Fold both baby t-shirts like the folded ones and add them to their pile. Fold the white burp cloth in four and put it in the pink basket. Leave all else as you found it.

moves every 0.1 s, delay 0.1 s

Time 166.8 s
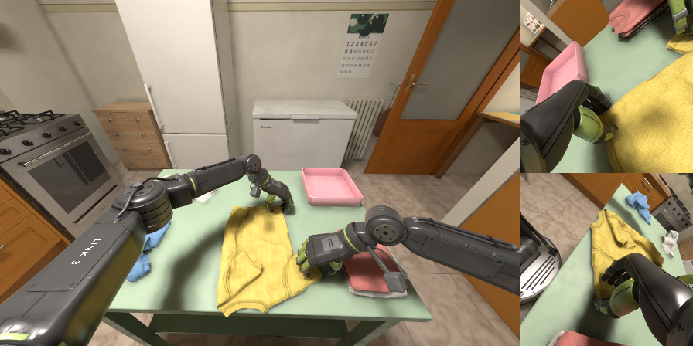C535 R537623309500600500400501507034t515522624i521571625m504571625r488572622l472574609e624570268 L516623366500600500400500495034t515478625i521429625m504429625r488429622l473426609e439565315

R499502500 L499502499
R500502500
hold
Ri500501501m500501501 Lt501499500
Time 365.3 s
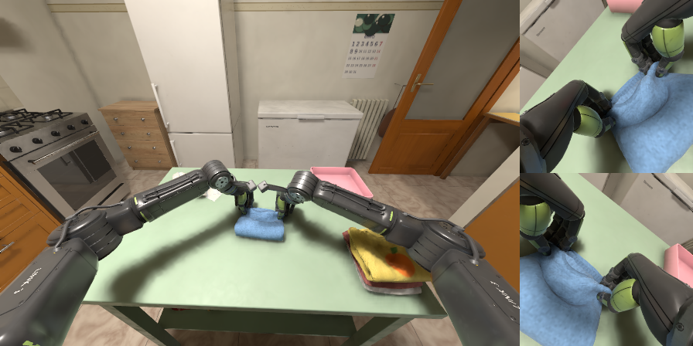C535 R516622359488599488498512599003t515534624i521552626m503551625r488547622l473549610e590580301 L486621365505599484455488412001t516464624i523446625m501449625r487453622l472451609e411578306

Rm502486493 Lt505458477m504512494
hold
Rt506542478i497474487 Li498523489m502513494
Rm503485493 Lm499514493
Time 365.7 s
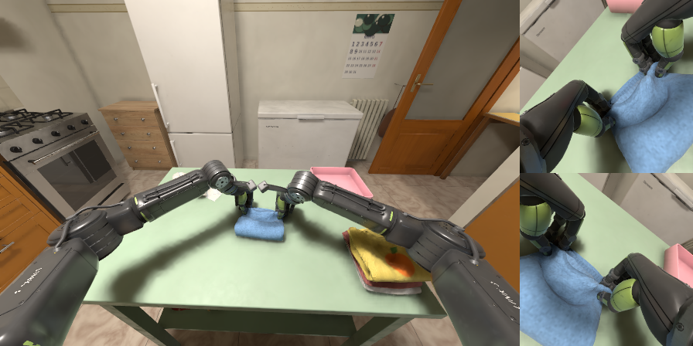C535 R516622360487599489498511599003t515534624i521552626m502551626r488547622l473549610e590580301 L486621365506599484455488412001t517463625i521446626m507448626r487453622l472451609e412578306

hold
R501504499t505543477 Lt505458476
R500504498i496474487m503485492 Lt505457476
Rt505544477
hold
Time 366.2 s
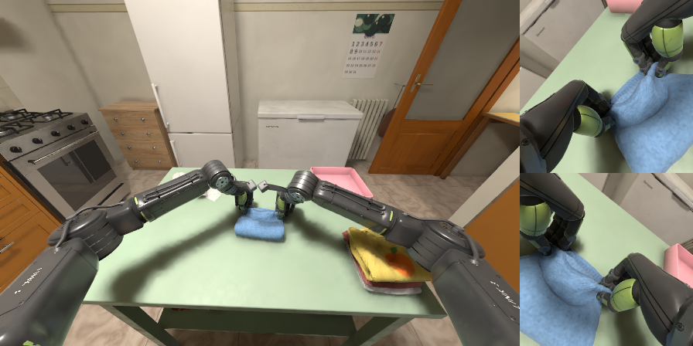C535 R517622360488599488498511599003t516533624i522551626m503550626r488547622l473549610e590580301 L486621365506599484455488412001t516463625i521446626m501449626r487453622l472451609e412578306

hold
hold
Li498524488
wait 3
R501501498 L499501499
R501497498 L499498498
R501492498 L499493498
R501486497t505544476 L499487497
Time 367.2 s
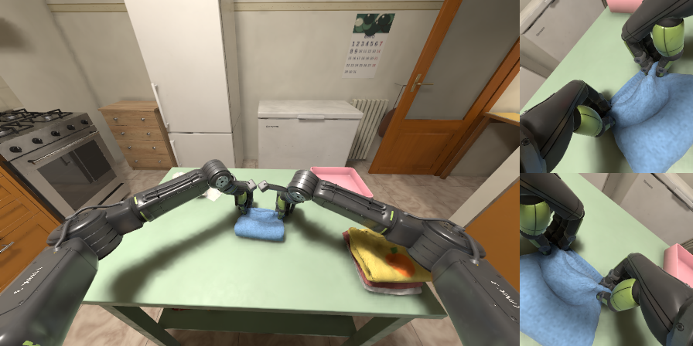C535 R517621359488599488498512599003t516534625i522551626m503551627r488547622l473549610e590579301 L486621365505598483455487412001t516463625i522445626m501449626r487453622l472451609e411577306

R501482496 L499483497
R500482496 L499483496
R500483496 L499483496
R499483496 L499484496
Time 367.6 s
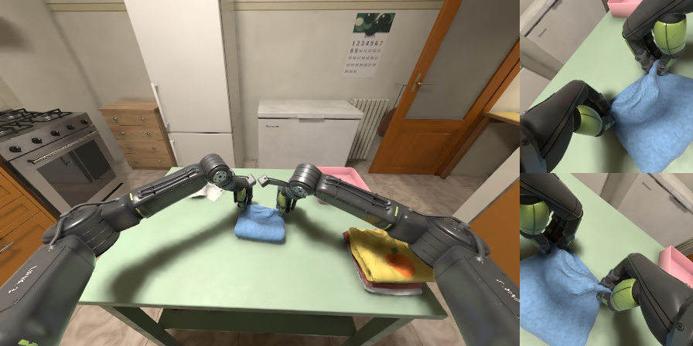C535 R517615358488599488498512599002t516534625i522551626m503551627r488547622l473549610e590577301 L485615363505598483455487412000t516462624i522445626m501449626r487453622l472451609e410575306

R500486496 L500487496
R500490496 L500490496
R500494497 L500494497
hold
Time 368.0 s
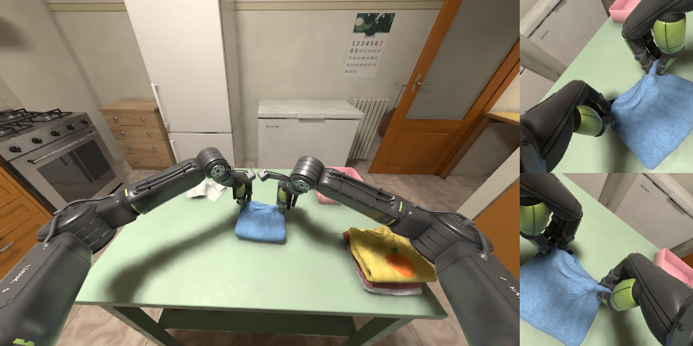C535 R517610356488599488498512599002t516534625i522551626m503551627r488547622l473549610e590575301 L485610362505598484455488412000t516462624i522445626m501449626r487453622l472451609e410573306

hold
hold
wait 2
R500496498499499500500 L500496497
R500492496 L500491495499500500500
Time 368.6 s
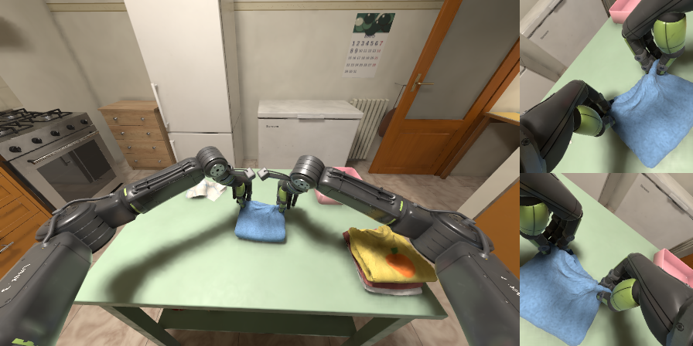C535 R517609356488599488498512599002t516534625i522551626m503551627r488547622l473549610e590574302 L485609362505598483455487412000t516462624i522445626m501449626r487453622l472451609e410573306

R500486494498498500500 L500486493498500500500
R501483492497497500500 L500483491497500500500
R501482491497497500500 L500482490497500500500
R500483491497497500500 L500482490497500500500
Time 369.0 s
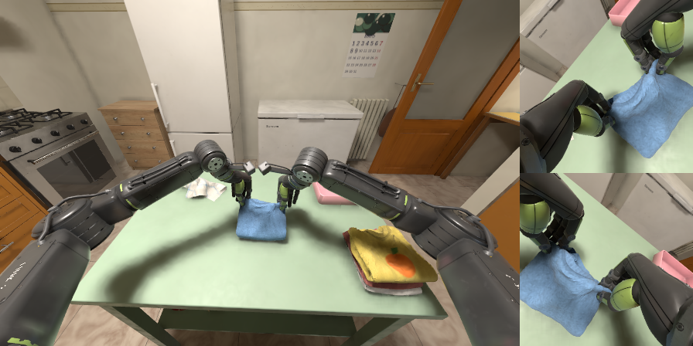C535 R517604354489598484495516599002t516534625i522551626m503550627r488547622l473549610e591572302 L485604359505598480455485412000t516462624i522445626m501449626r487453622l472451609e409570306

R500483492497497500500 L500482490497500500500
R500482492497497500500e500489502 L500482490497500500500
R501481492497497500500e500488502 L500482490497500500500
R500482492497498500500e500488502 L500482490497500500500
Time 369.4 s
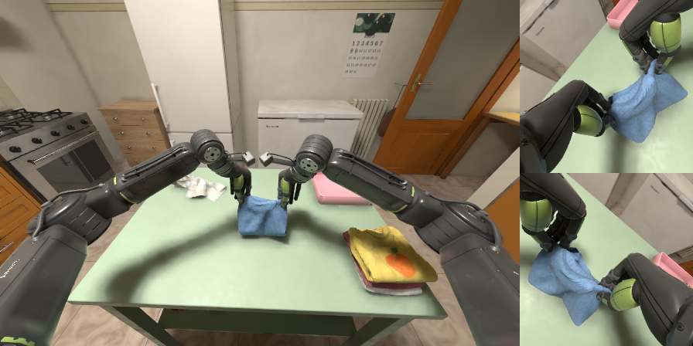C535 R517597350489597479490520598002t516534625i522551626m503550627r488547622l473549610e591569303 L485597355505597476455481413000t516462624i522445626m501449626r487453622l472451609e409567307

R500482492496498500500e499491502 L500483490497500500500
R500482492496497500500 L500482490496499500500
R500482492496496501500 L500482490496499500500
R500483492495496501500 L500483490495500500500
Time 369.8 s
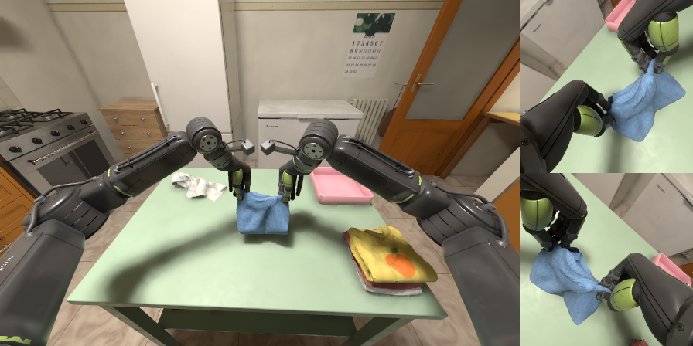C535 R517589347490596474486525596002t516534625i522551626m503550627r488547622l473549610e590564304 L485589350506596471456477414000t516462624i522445626m501449626r487453622l472451609e409564307

R501482492495497501500 L500482490495500500500e502488502
R500482492496497500500 L500482491495499500500
R500483492496497500500 L500482491496499500500
R500482493495496501500 L500483490496499500500
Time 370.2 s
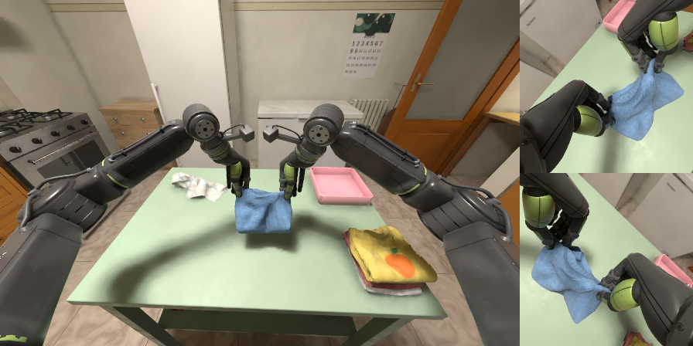C535 R517582344491594467481531593002t516534625i522551626m503550627r488547622l473549610e589561304 L485582347506593465456471415000t516462624i522445626m501449626r487453622l472451609e410559308

R500483493495496501500 L500482490495499500500
R500483492495497500500 L500482490495499500500
R500482492495497500500e498485501 L500482490495499500500e502495502
R500483493496497501500e500481499 L499483491496500500500t504460477e503491502
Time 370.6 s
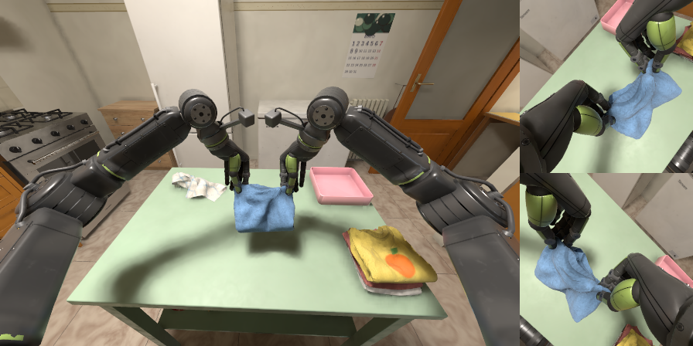C535 R517575340492591459476538590002t516534625i522551626m503550627r488547622l473549610e588557305 L485575342507591459457465416000t517461624i522445626m502451625r487453622l472451609e411556308

R500486494497497501500e501483499 L499486492496500500500
R500490495497498500500e500487499 L500490493
R500492497i496474486e499492500 L500493496499500500500
hold
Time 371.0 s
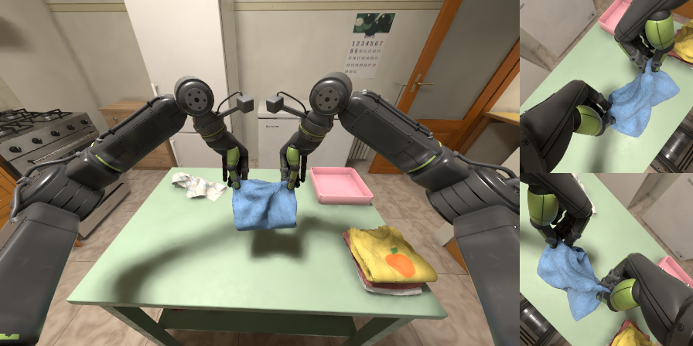C535 R517569339493589455473542587002t516534625i522551626m503550627r488547622l473549610e588549305 L485569339507589454458461418000t517461624i522445626m502451625r487453622l472451609e412552309

hold
hold
hold
hold
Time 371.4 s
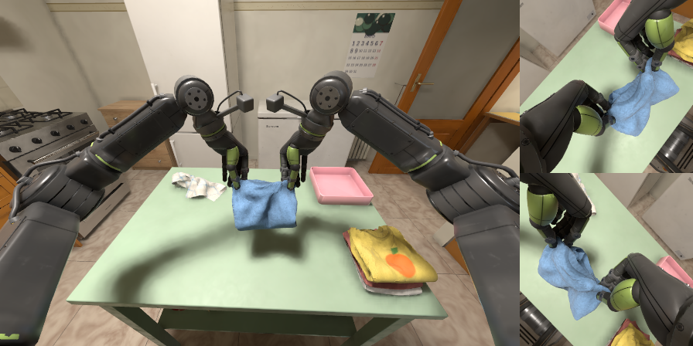C535 R517569338493589455473542587002t516534625i522552626m503550627r488547622l473549610e588549305 L485569339507589454457461418000t517461624i522445626m502451625r487453622l472451609e412552309

B500499500
B499494500
B498484500
B496473501
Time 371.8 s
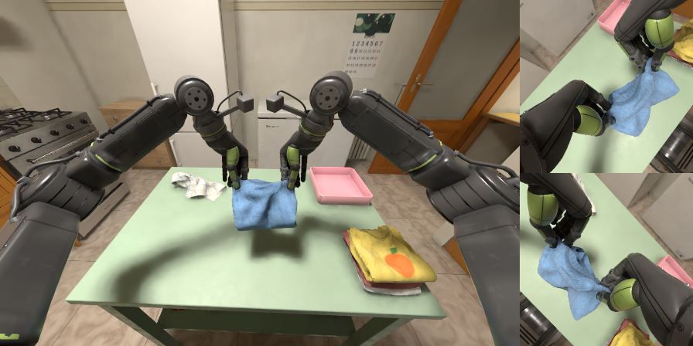C536 R517569338493589455473542587002t516534625i522552626m503550627r488547622l473549610e589549305 L485569339507589454457461418000t517461624i522445626m502451625r487453622l472451609e412552309

B494462501
B493453501
B492446501
B491441501
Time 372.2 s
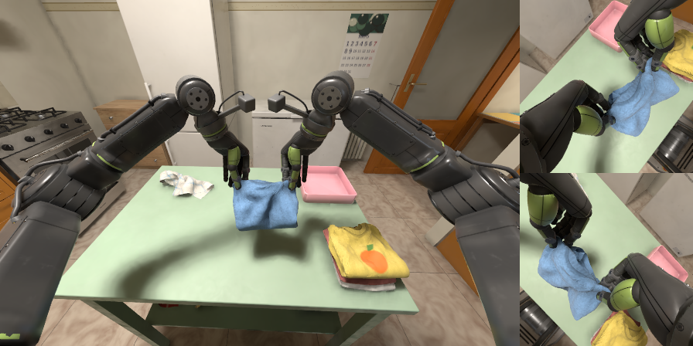C535 R518569338493589455473542587002t516534625i522552626m503550627r488547622l473549610e586549305 L486569339507589454457461418000t517461624i522445626m502451625r487453622l472451609e410552309

B490438501
L500499499 B490437501
B491437501
R500499499 B491439501
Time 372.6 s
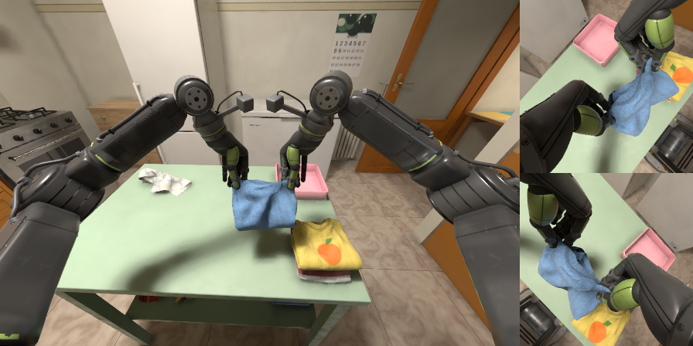C535 R517569338493589455473542587002t516534625i522552626m503550627r488547622l473549610e585549306 L485569339507589454457461418000t517461624i522445626m502451625r487453622l472451609e408552309

B492443501
B492449501
B493457501
B494466501
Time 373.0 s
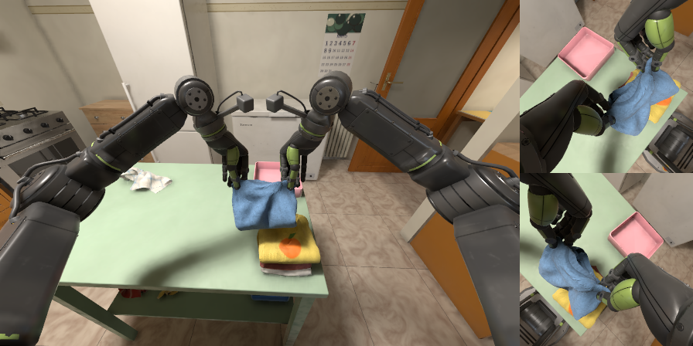C535 R517569339492589455473542587002t516534625i522552626m503550627r488547622l473549610e585549305 L485569339507589454458461418000t517461624i522445626m502451625r487453622l472451609e408552309

B496476501
B498487500
hold
hold
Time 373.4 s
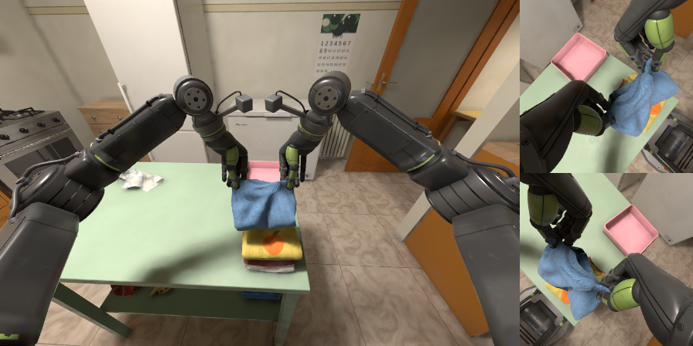C535 R516569339492589455473542587002t516534625i522552626m503550627r488547622l473549610e586549306 L484569340507589454458461418000t517461624i522445626m502451625r487453622l472451609e410552309

hold
hold
hold
hold
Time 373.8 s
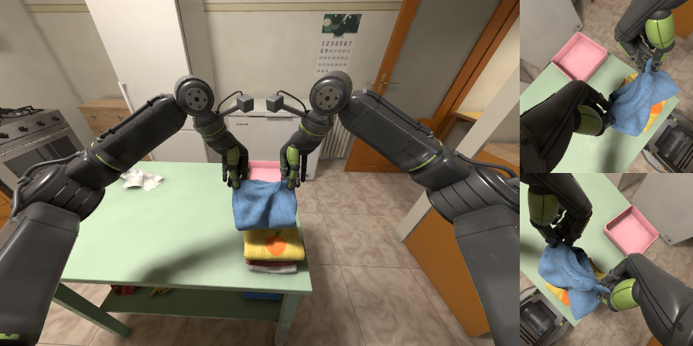C535 R517569338493589455473542587002t516534625i522552626m503550627r488547622l473549610e588549305 L485569339507589454457461418000t517461624i522445626m502451625r487453622l472451609e412552309

hold
hold
hold
hold
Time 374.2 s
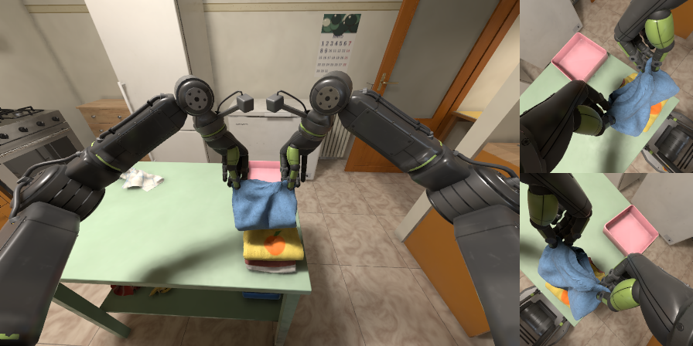C535 R517569338493589455473542587002t516534625i522552626m503550627r488547622l473549610e588549305 L485569339507589454457461418000t517461624i522445626m502451625r487453622l472451609e412552309

hold
R502502497 L501501497
R503505495 L502503495
R504509493 L504506493
R506511492 L505508491
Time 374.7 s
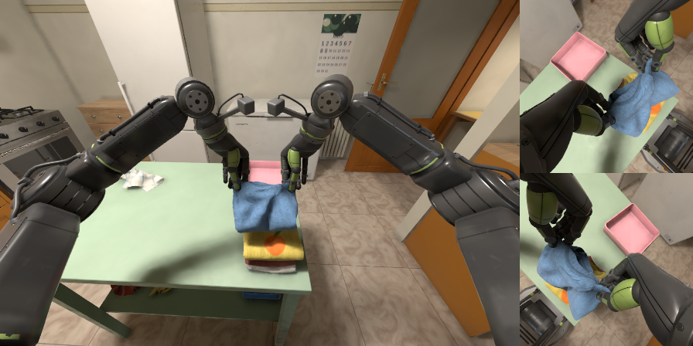C535 R518571337493589455473542587002t516534625i522552626m503550627r488547622l473549610e589550305 L486570338507589454457461418000t517461624i522445626m502451625r487453622l472451609e412552309

R507513492 L505510492
R506514493 L505511493
R505515494 L504512494
R505515494 L504512494
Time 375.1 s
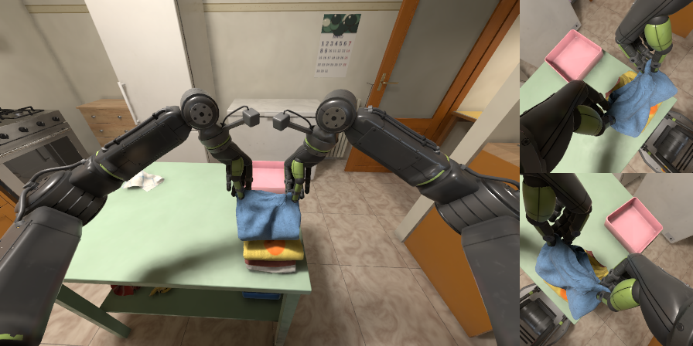C535 R520577335493589455473542587002t516534625i522552626m503550627r488547622l473549610e593554303 L488575336507589454457461418000t517461624i522445626m502451625r487453622l472451609e411555309

R505515495500501500500 L503513495
R504515496 L502514496
R503515498 L501515498500501500500
R501515500 L500516500
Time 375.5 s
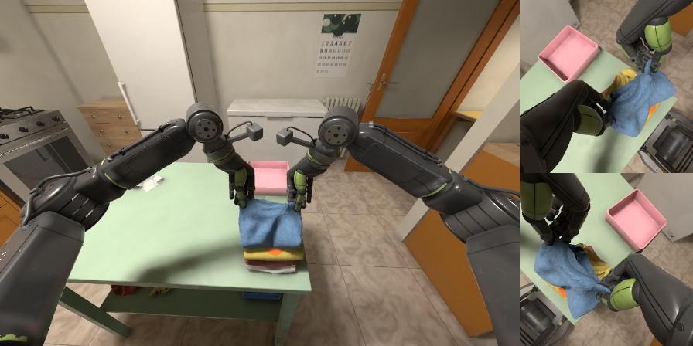C535 R522584333492589455474542587002t516534625i522552626m503550627r488547622l473549610e596558301 L489582334507589454457461418000t517461624i522445626m502451625r487453622l472451609e411558308

R500514502 L500516502
R500513504 L500515504
R501512505 L499515505
R501511505 L499515505
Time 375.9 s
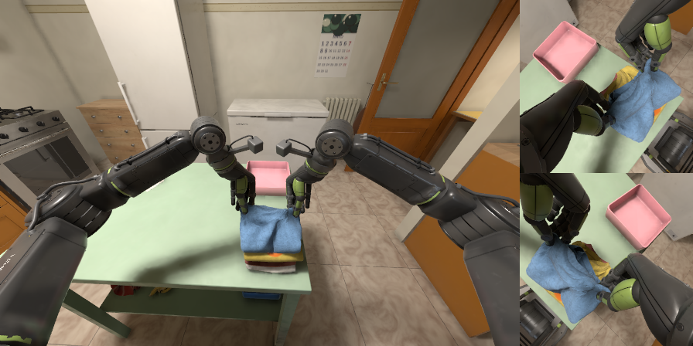C535 R522590335492589455474542587002t516534625i522552626m503550627r488547622l473549610e597562300 L489589336506589454457461419000t517461624i522445626m502451625r487453622l472451609e410562308

R500511506 L500515506
R500511506 L500515506
R500513505 L500515505
R500514505 L500515505
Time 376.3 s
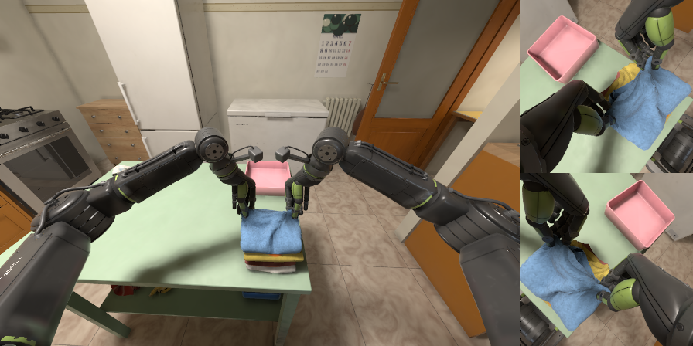C535 R522596337492589455474542587002t516534625i522552626m503550627r488547622l473549610e597564300 L489596338506589454457461419000t517461624i522445626m502451625r487453622l472451609e411566308

R500514505 L500515505
R501514505 L500514505
R501511504 L500511504
R500507502 L500508502
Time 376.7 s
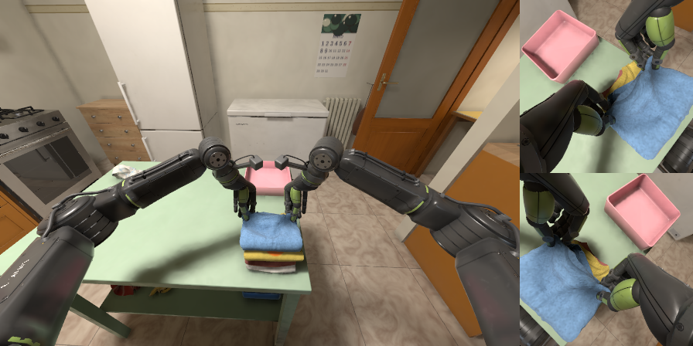C535 R523602340492589455474542587002t516534625i522552626m503550627r488547622l473549610e596568300 L490602341506589454457461419000t517461624i522445626m502451625r487453622l472451609e411569307

R500504500
hold
hold
hold
hold
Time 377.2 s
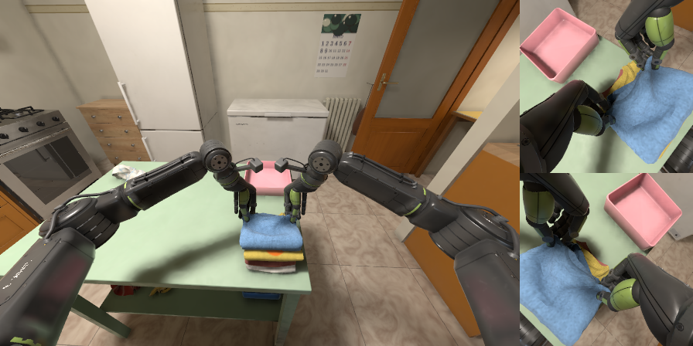C535 R523604341492589455474542587002t516534625i522552626m503550627r488547622l473549610e596569300 L490604342506589454457461419000t517461624i522445626m502451625r487453622l472451609e411570307

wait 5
Rt505544477
R500499501t504538482i497479490m502490494r499503501l499503500 L499499501t503466482i498520490m503508495r500497500l499497500
R500499503t501517493i499497497m501505498r499511501l498510501 L499499503t500489495i499504497m501495499r500492500l498488501
R500499503t499492499i499516499m501517499r499522502l498522501 L500499503t498514500i500486499m501480500r498473502l499476501
R500499503t498483500i499521499m500519499r500521500l499521500 L500499503t498522501i501483500m500476501r500480500l501478500
R500498503t499479500i499520498m500516498r501513499l501516499 L500499503t498524500i500482499m502480499r501488499
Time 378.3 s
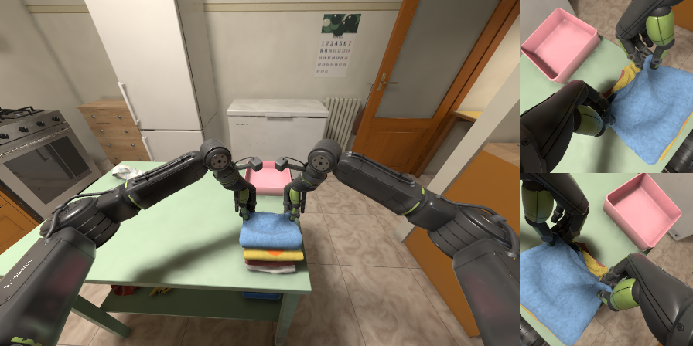C535 R523604342492589455474542587006t516537623i521557626m504557626r487557623l471559611e596569300 L489604343506589454457461419003t517461623i521441625m503443625r487443622l470440610e412570307

R500498503t499486500i500512499m500511499r501509498l501509499 L501498503t499515500i500490500m502490499r501493499l502493499
R500498503t500496500i500503500m500505500l501505499 L501498503t500504500i500497500m501498500
R500498503t500501501 L500498503t500499500i500501500
R500498503 L500498503
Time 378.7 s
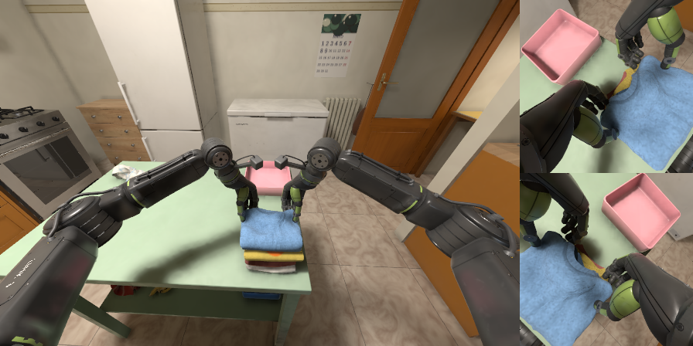C535 R523604343492589455474542587043t515517624i521576625m504574625r487573621l472576610e595568300 L490604344506589454457461419044t515483624i521424625m504424625r487427622l473424610e413570308

R500498503 L500498503t500498500i500501500m500501500
R500497503t500501500 L500497502
R500497502 L500497502
R500497502 L500497503
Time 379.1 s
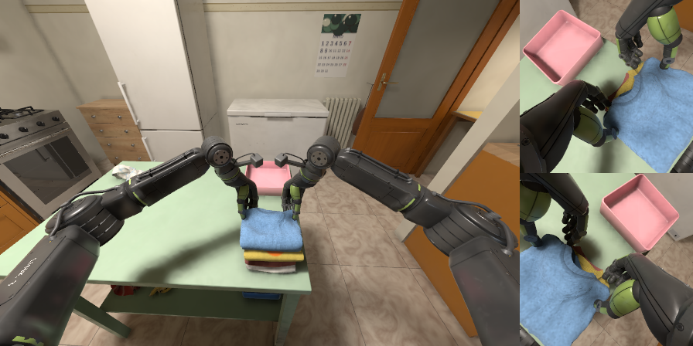C535 R523603345492589455474542587041t515519625i521575625m504574625r487574621l472577609e594568301 L490603346506589454457461419040t515481624i521425625m504426626r487425622l473424610e414570308

R500497502 L500497503
R500496503 L500497502
R500495503501500500500 L500495502501500500500
R501489503503500500500e501492501 L499489503503500500500e501491502
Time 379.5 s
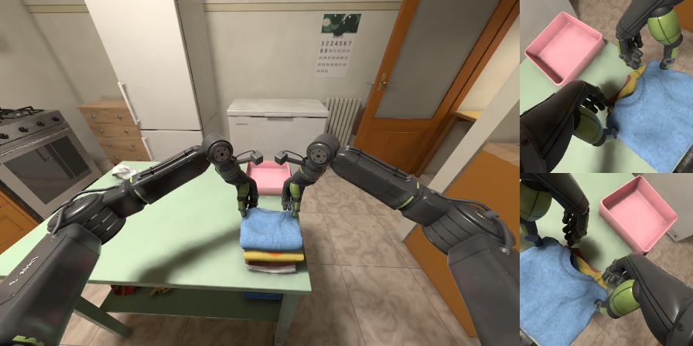C535 R523602347492589455474542587041t515519625i521575625m504574625r487574621l472577609e593567301 L490602348506589454457461419040t515481624i521426625m504426626r487425622l473424610e414569309

R502481503505500500500 L498481504505500500500
R505472504509500500500 L496472505509500500500
R507467506512500500500 L494468505512499500500
R508470506515500500500 L491471503513499501500
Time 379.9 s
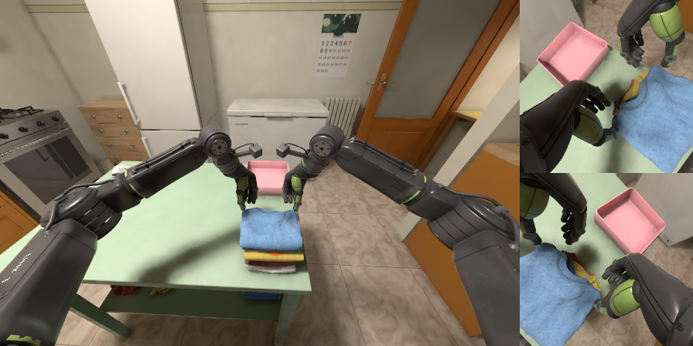C536 R524595349492592462474535590041t515519625i521575625m504574625r487574621l472577609e595563301 L489595350506592461457467416040t515481624i521426625m504426626r487425622l473424610e413565309

R508477505516499500500 L488480500512499501500
R509481504516499499500 L485486499512499501500
R510483504515500499500 L482487499512499501500
R510485503515500499500 L478488498512499501500
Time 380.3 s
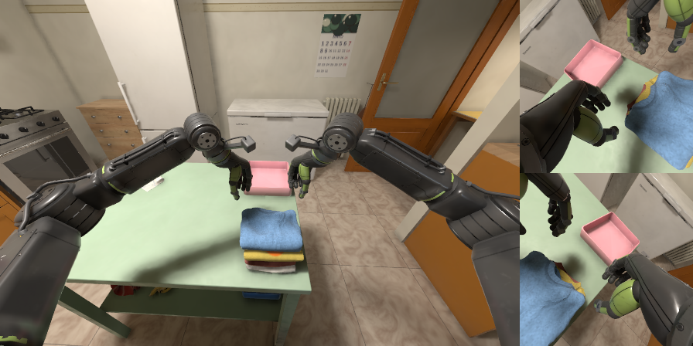C535 R528585353493598484473514595041t515519625i521575625m504574625r487574621l472577609e600560298 L484586352506598479459483411040t515481624i521426625m504426626r487425622l473424610e407561307

R510488502516499500500 L476490497512499501500
R511491501516499500500 L473493496512499501500
R512493500515500499500 L472495496512499501500
R510495500512500499500 L475497497510500501500
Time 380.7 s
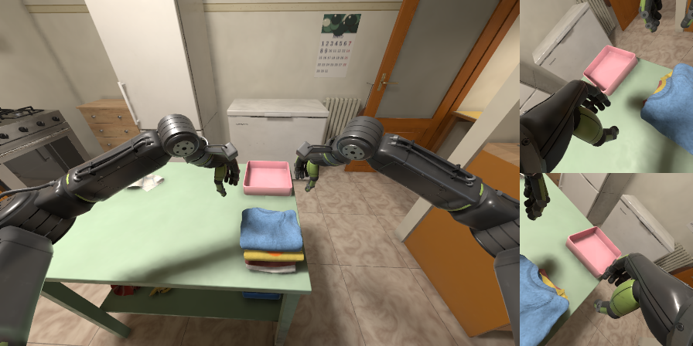C535 R532580355493600507472491596041t515519625i521575625m504574625r487574621l472577609e606560293 L474582352504600497460499408040t515481624i521426625m504426626r487425622l473424610e397561300

R508498499509499500500e511501489 L481499498507500501500e482499484
L490499499e491498492
R502499499501500500500
hold
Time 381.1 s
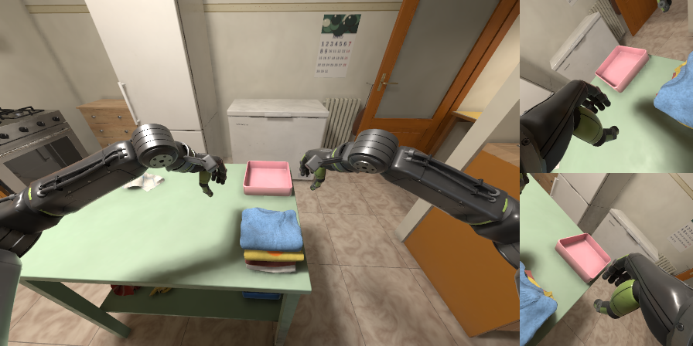C535 R536579356494598520472479594041t515519625i521575625m504574625r487574621l472577609e611561289 L466582352503600508461509409040t515481624i521426625m504426626r487425622l473424610e389561294

hold
L497502502501503499500
L493505506503507497500
L488509511505511496500
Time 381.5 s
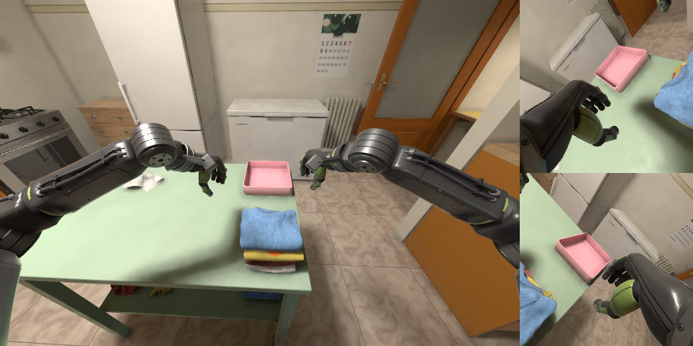C535 R536579356494598520472479594041t515519625i521575625m504574625r487574621l472577609e611561289 L465582352504600508459509409040t515481624i521426625m504426626r487425622l473424610e389561293

L484512513505514495500
L483514515506515495500
L483514515506515494500
R500499499 L484513515506515494500
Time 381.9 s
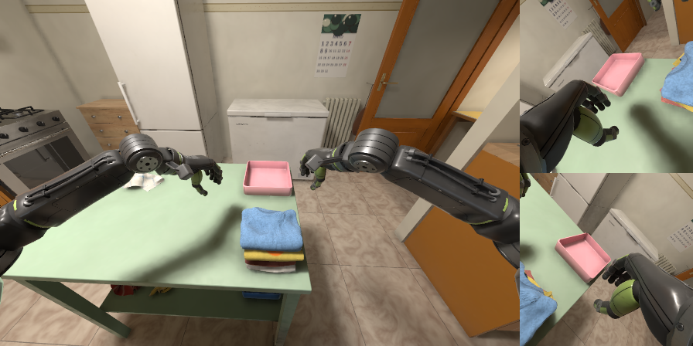C535 R536579356494598520472479594041t515519625i521575625m504574625r487574621l472577609e611561289 L460587358512598514443519420040t515481624i521426625m504426626r487425622l473424610e383566286

L484513516507515495500
L483513516507516495500
L484513515506515495500
L488510512505512496500
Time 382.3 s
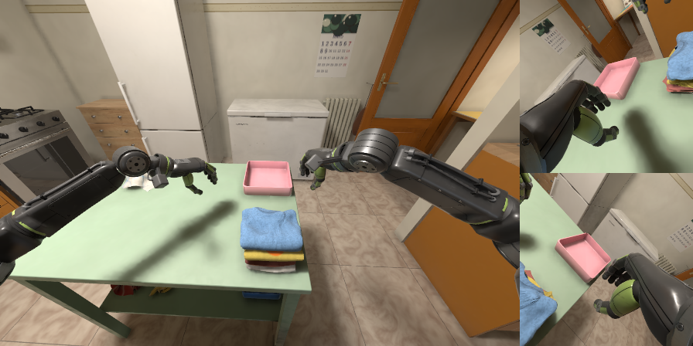C535 R536579356494598520472479594041t515519625i521575625m504574625r487574621l472577609e611561289 L453593365524595519429531437040t515481624i521426625m504426626r487425622l473424610e382571282

L491508509504509497500
L496503504503505499500
L499500500
hold
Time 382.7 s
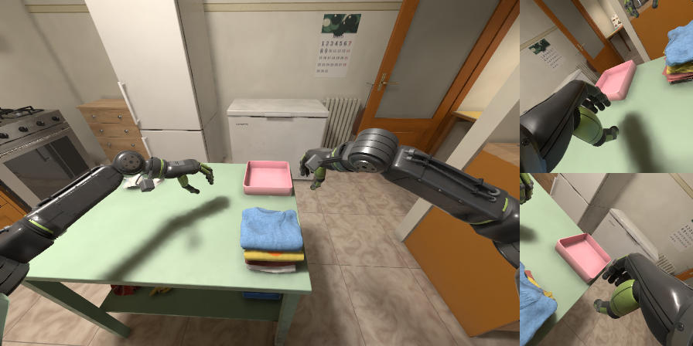C535 R536579356494598520472479594041t515519625i521575625m504574625r487574621l472577609e611561289 L449597370532593521423538448040t515481624i521426625m504426626r487425622l473424610e383575283

L500499499500500500500
hold
L501499499
hold
